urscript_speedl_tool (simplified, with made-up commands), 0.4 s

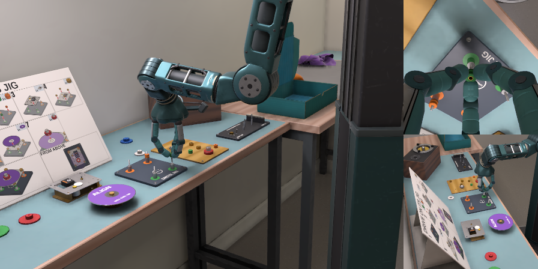R -98 483 1272, 0 100 0, -41 0 -91, 8, tips 0 -12 152, 11 6 152, -11 7 153. Base. Camera 543, -1 32 95, 100 3 0

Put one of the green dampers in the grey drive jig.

speedl(in_tool([0.000, 0.000, 0.015, 0.00, 0.00, 0.00]), a=5)
rq_move(255)
set_thumb([0.000, 0.000, 0.000])
set_index([0.003, 0.004, 0.003])
set_middle([0.000, 0.000, 0.000])
set_base([0.000, 0.000, 0.000])
